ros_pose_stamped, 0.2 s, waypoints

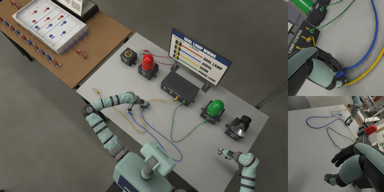R 519 -298 142, 4 1 -100, 0 100 1, 28, tips 13 19 104, 18 60 105, 4 60 106. L 494 333 12, 5 2 -100, -63 77 -1, 22, tips 13 -22 104, 18 -55 105, 4 -57 105. Base. Camera 67 -72 1526, 30 28 -91, 64 -77 -3
right_pose: {position: {x: 0.5189, y: -0.2979, z: 0.1416}, orientation: {x: -0.002, y: 1.000, z: 0.004, w: 0.022}}
right_gripper: {position: 0.0282}
right_thumb: {thumb_x: 0.0127, thumb_y: 0.0189, thumb_z: 0.1041}
right_index: {index_x: 0.0177, index_y: 0.0595, index_z: 0.1053}
right_middle: {middle_x: 0.0039, middle_y: 0.0600, middle_z: 0.1056}
left_pose: {position: {x: 0.4943, y: 0.3332, z: 0.0122}, orientation: {x: -0.336, y: 0.942, z: 0.002, w: 0.027}}
left_gripper: {position: 0.0216}
left_thumb: {thumb_x: 0.0130, thumb_y: -0.0219, thumb_z: 0.1040}
left_index: {index_x: 0.0176, index_y: -0.0555, index_z: 0.1052}
left_middle: {middle_x: 0.0037, middle_y: -0.0566, middle_z: 0.1051}
base: {forward: 0.0000, left: 0.0000, turn_left: 0.000}

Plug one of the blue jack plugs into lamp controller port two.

right_pose: {position: {x: 0.5200, y: -0.2980, z: 0.1412}, orientation: {x: -0.002, y: 1.000, z: 0.002, w: 0.021}}
right_gripper: {position: 0.0291}
right_thumb: {thumb_x: 0.0136, thumb_y: 0.0180, thumb_z: 0.1038}
right_index: {index_x: 0.0177, index_y: 0.0588, index_z: 0.1053}
right_middle: {middle_x: 0.0043, middle_y: 0.0600, middle_z: 0.1055}
left_pose: {position: {x: 0.4939, y: 0.3339, z: 0.0096}, orientation: {x: -0.335, y: 0.942, z: 0.005, w: 0.025}}
left_gripper: {position: 0.0141}
left_thumb: {thumb_x: 0.0129, thumb_y: -0.0253, thumb_z: 0.1039}
left_index: {index_x: 0.0175, index_y: -0.0520, index_z: 0.1051}
left_middle: {middle_x: 0.0037, middle_y: -0.0516, middle_z: 0.1051}
base: {forward: 0.0002, left: -0.0003, turn_left: 0.000}
